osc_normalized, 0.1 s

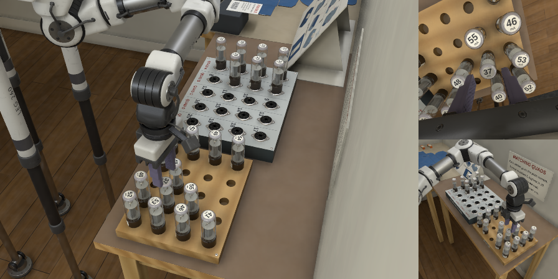R 596 -291 140, 1 0 -100, -17 -99 0, 42. Base. Camera 879 -885 861, -21 69 -69, 96 28 -1

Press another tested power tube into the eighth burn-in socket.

[0.003, 0.001, -0.029, 0.000, 0.000, 0.000, 0.23, 0.000, 0.000, 0.000]
